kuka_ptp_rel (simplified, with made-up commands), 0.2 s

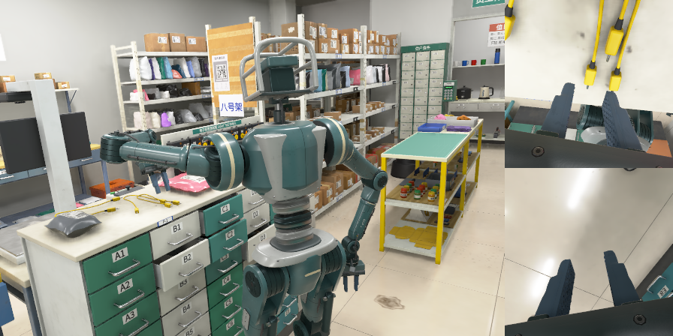R joints 2 56 -85 80 -164 25 -81, 92 -379 584, -1 -1 -100, 44 90 -1, 34. L joints 115 61 -114 99 118 -101 -130, 382 314 1114, -37 -8 -92, 24 -97 -1, 32. Torso joints 486. Base. Camera -988 679 1515, 85 -47 -24, -50 -86 -6

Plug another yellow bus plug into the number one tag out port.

L: PTP_REL {A1 -0.01, A2 0.05, A3 0.03, A4 0.26, A5 0.01, A6 0.08, A7 0.20}
